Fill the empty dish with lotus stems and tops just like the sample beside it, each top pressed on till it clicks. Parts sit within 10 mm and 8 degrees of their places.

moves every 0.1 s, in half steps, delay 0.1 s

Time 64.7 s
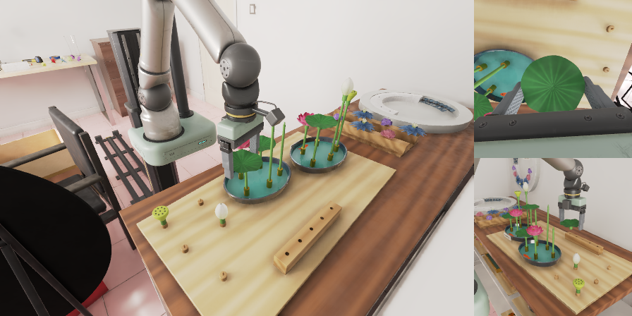C534 R499581369500600500440500420089e448483435

R503494508
hold
hold
R504500532502500496500
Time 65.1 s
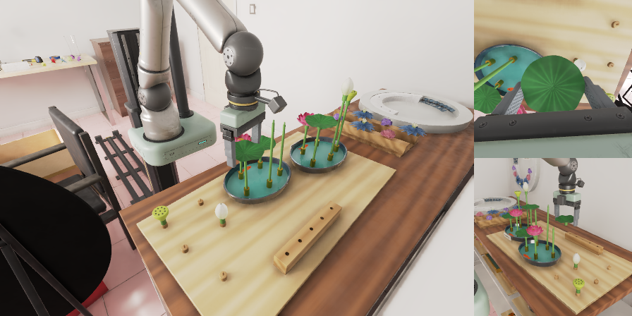C534 R500579371500600500440500420089e448483435

R506502563502500494500
R503506566
R502510550
R502510528
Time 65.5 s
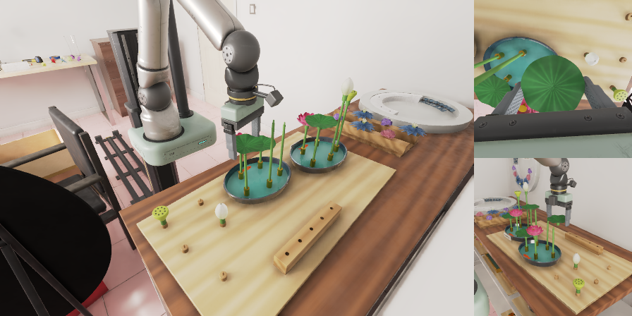C534 R500580382503600501440502420089e444480440

R501508510
R500510500
R500508498
R500506500
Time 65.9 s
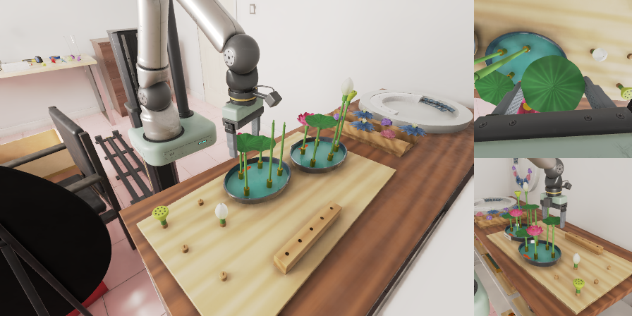C534 R500582385502600501440502420089e444480442

R500506500
R502506500
R504506502500500502500
R506506502498500504500
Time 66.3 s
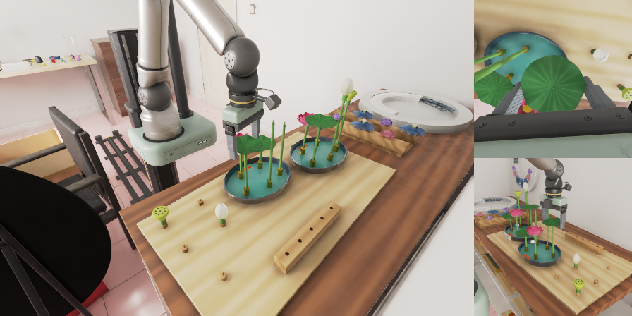C534 R501583385502600501440502420089e445480441

R504506502498500504500
hold
hold
R502500500
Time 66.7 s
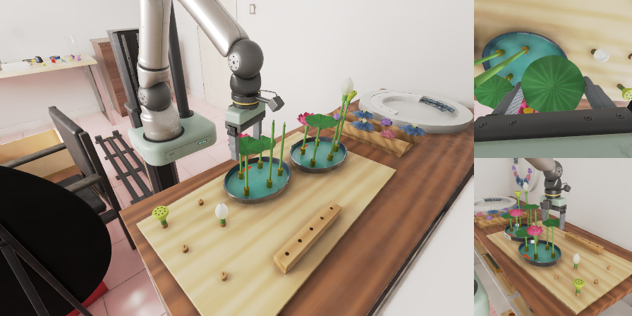C534 R501584386500600500440500420089e446480441

hold
R500500500
hold
R500500500500500500521
hold
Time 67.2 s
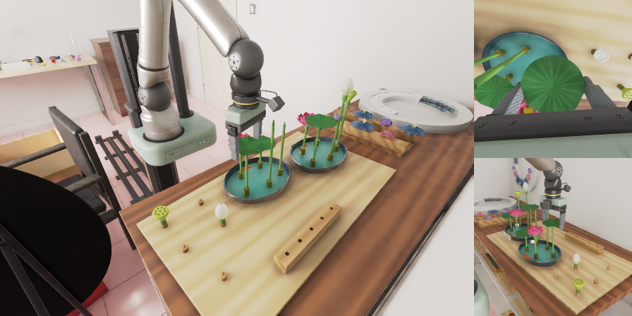C534 R501584386500600500440500420091e446480441

hold
hold
R500494500
R500474500
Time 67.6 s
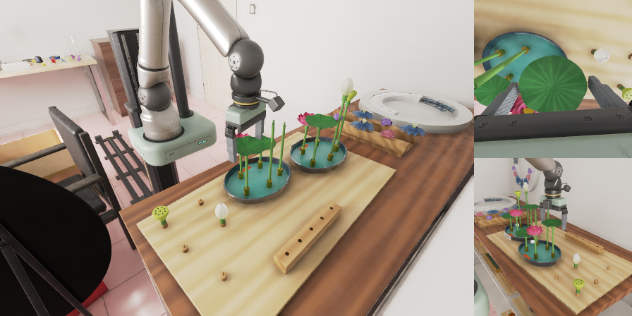C534 R501584386500600500440500420110e446480441

R500458500
R498470500
R500490500
hold
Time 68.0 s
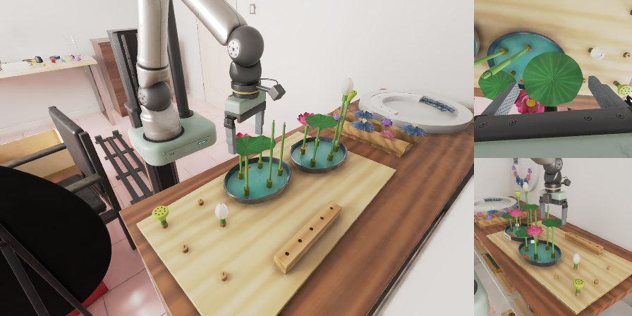C534 R501578386500600500440500420110e443479443

hold
R500500500500500500460
R500500500500500500460
R500500500500500500460
R500500500500500500460
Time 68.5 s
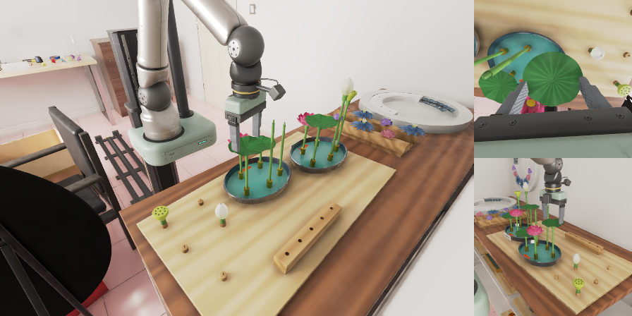C534 R501578386500600500440500420070e443479443

R500500500500500500460
R500500500500500500471
hold
hold
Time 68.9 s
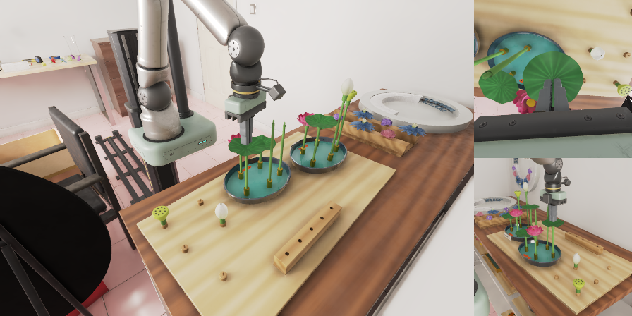C534 R501578386500600500440500420000e443479443

R500504500
R500516500
R500528500
R500528500
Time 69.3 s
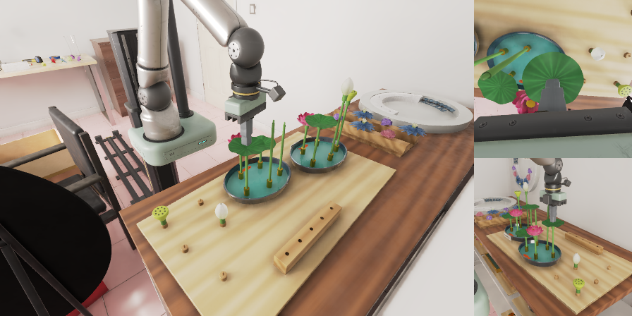C534 R501580386500600500440500420000e445480442

R500522500
R500528502
R500534502
hold
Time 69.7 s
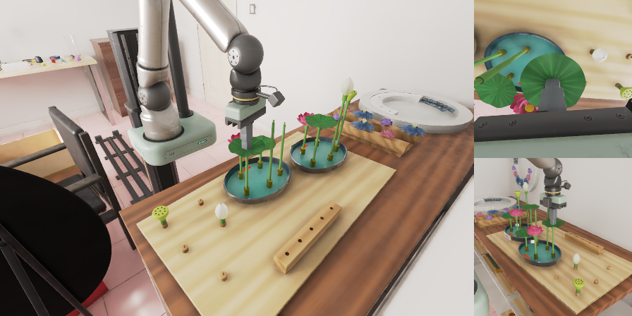C534 R501582386501600500440500420000e445480442

hold
R498516502
R498498502
R500482500
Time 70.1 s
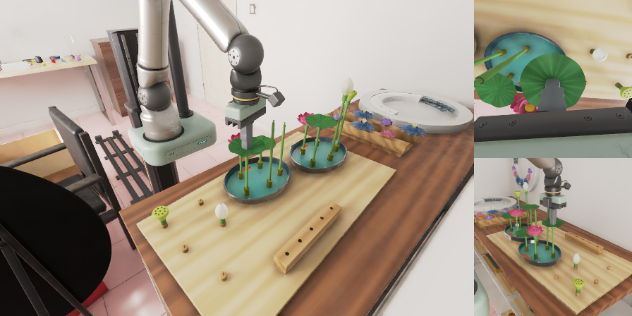C534 R501582386500600500440500420000e445480442

R500468500
R500476500
hold
hold
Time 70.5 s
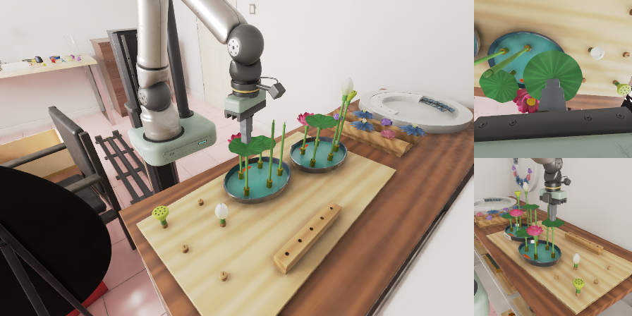C534 R501577386500600500440500420000e443479443

R500500500
hold
R498498500500500500540
R484482493500500500540
R463468483500500500540
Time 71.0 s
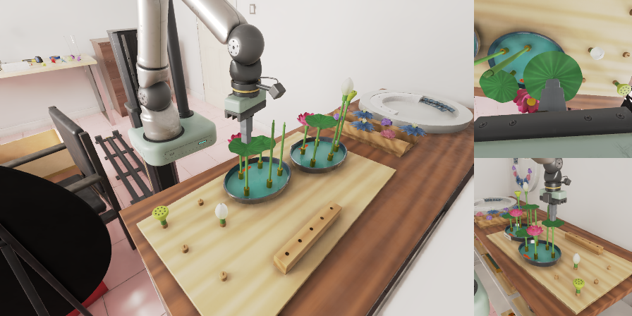C534 R501577386500600500440500420024e442479443

R438482472500500500512
R418510464
R413528460
R411532460
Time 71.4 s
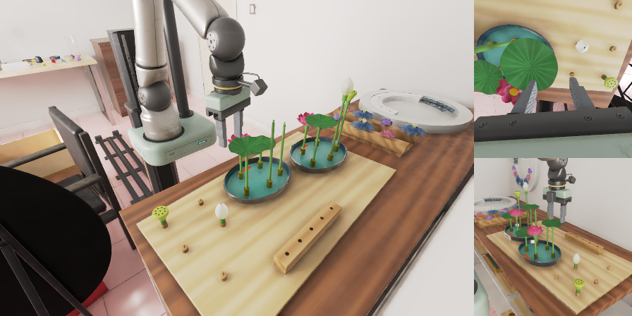C534 R489574380500600500440500420051e437478444

R411534460
R409534459
R410534462
R412538462
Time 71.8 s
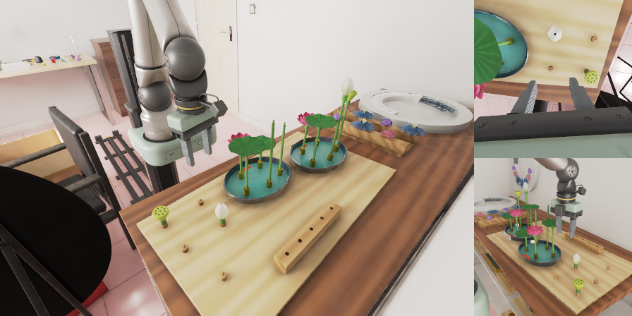C534 R469582371500600500440500420051e434478441

R418546462
R422556464
R436568471
R449580478
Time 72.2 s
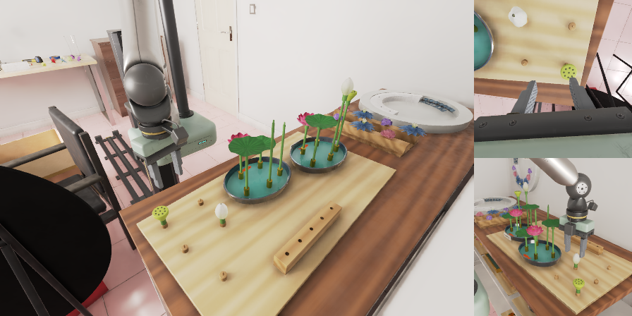C534 R451592362500600500440500420051e434480433

R469580486
R486568493e519524457
R496540498e516514477
hold
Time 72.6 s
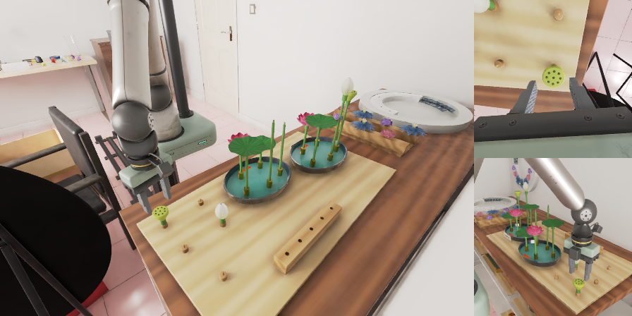C534 R444608359500600500440500420051e437485422

hold
hold
hold
hold
R502518502
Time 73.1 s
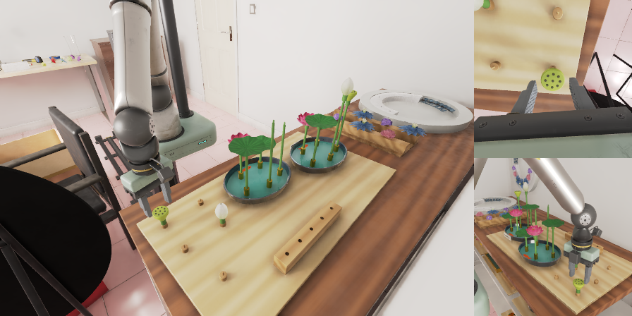C534 R443610359500600500440500420051e438486421

R502538500
R500542500
R498534500
R500520500
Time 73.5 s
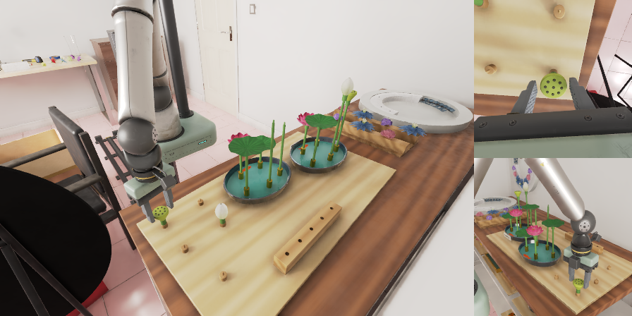C534 R444616359500600500440500420051e439488417

hold
hold
hold
R500500500500500500487
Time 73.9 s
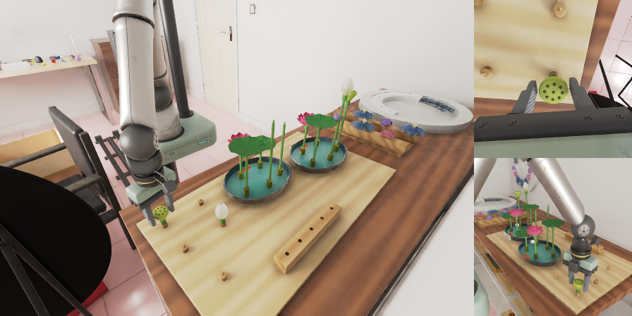C534 R444619359500600500440500420051e440489415

hold
hold
hold
hold
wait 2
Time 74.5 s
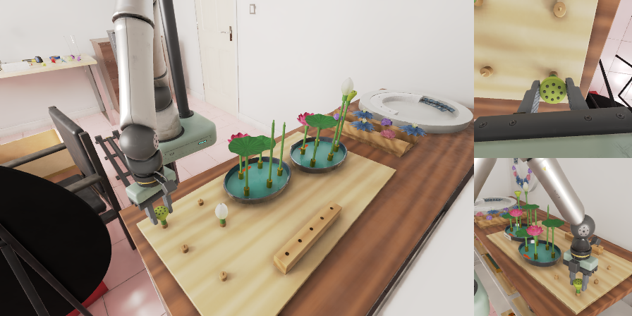C534 R444619359500600500440500420038e440489415

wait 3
R500474500
R500446500
R504420502
R510406505
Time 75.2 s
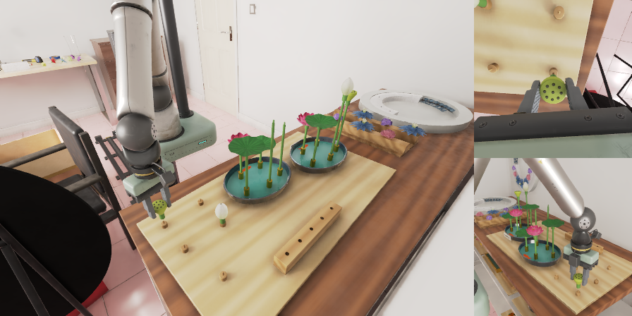C534 R444611359500600500440500420038e439487419

R523400514
R537404521
R552416528
R566426535
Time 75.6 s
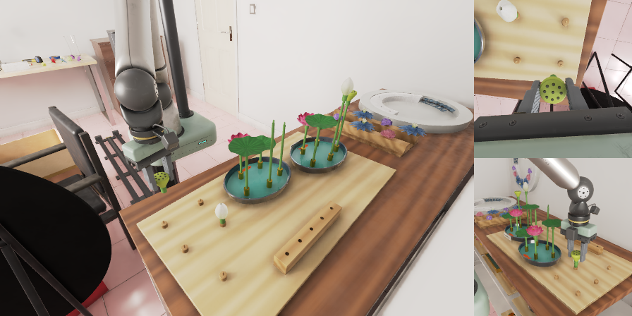C534 R452587363500600500440500420038e433479437

R577438542
R583448546
R587456546
R589464548
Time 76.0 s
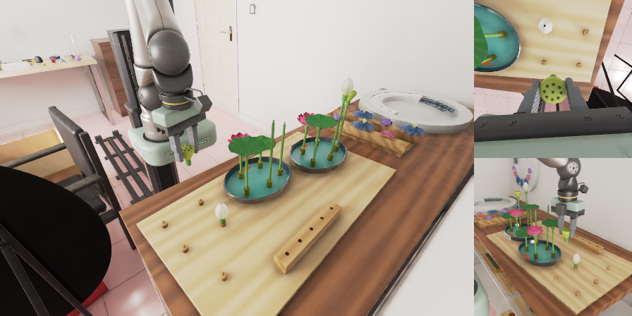C534 R469575373500600500440500420038e432476445

R591468550
R591466548
R591468548
R591468548
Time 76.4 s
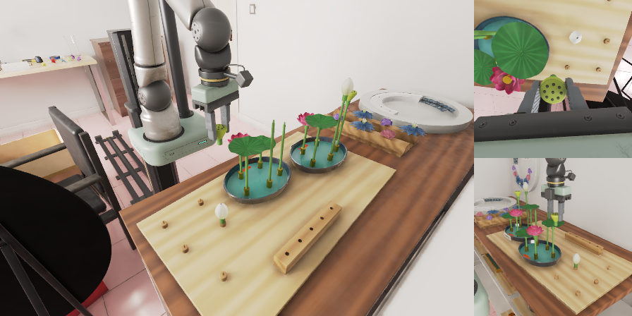C534 R487569383500600500440500420038e433476448

R591468548
R589468548
R591468550
R591470550
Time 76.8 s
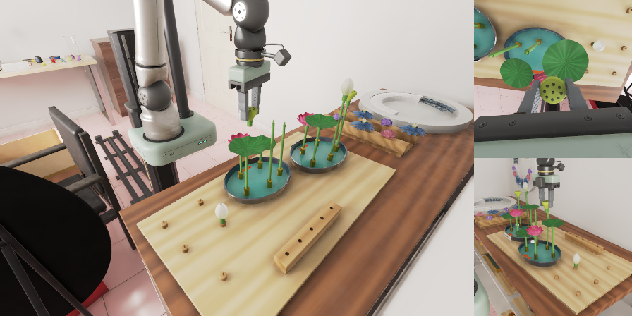C534 R506561394500600500440500420038e438477448

R591480548
R587496546
R564524535
R535546520
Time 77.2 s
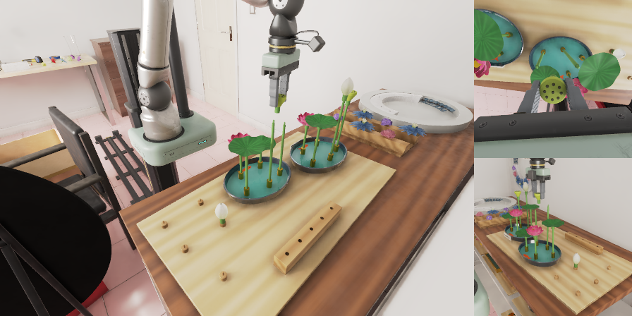C534 R526560406499600500440500420038e449480447

R514536507
hold
hold
hold
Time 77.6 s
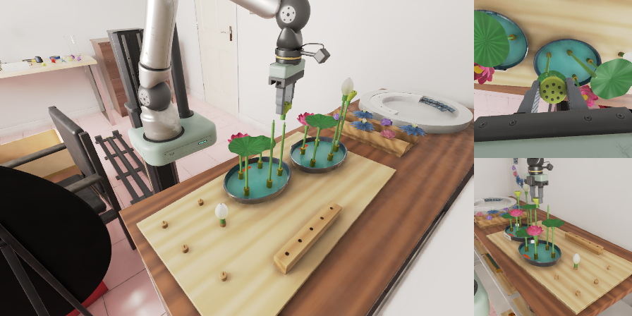C534 R528565407500600500440500420038e451481446

R509506511
R517512519
R513514515
R504512504
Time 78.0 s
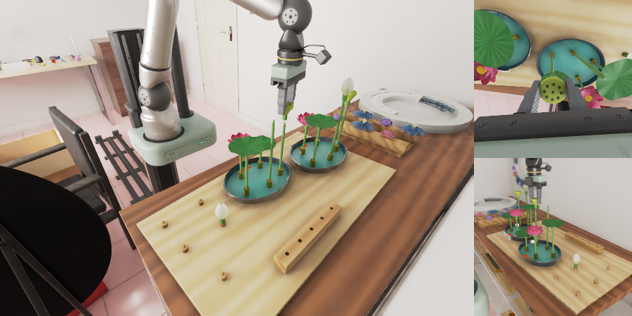C534 R530566409500600500440500420038e452481446

R500508500
R500506500
R500508500
R500508500
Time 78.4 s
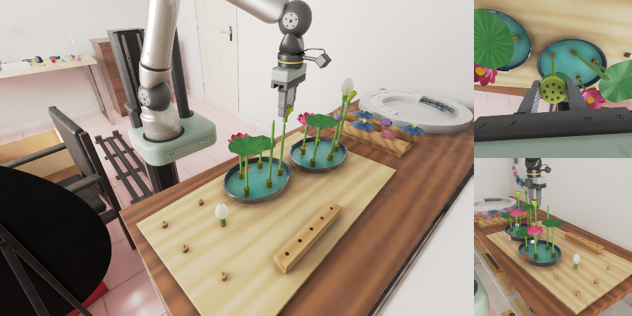C534 R530568409500600500440500420038e452482446

R500508500
R500508500
R500506500
hold
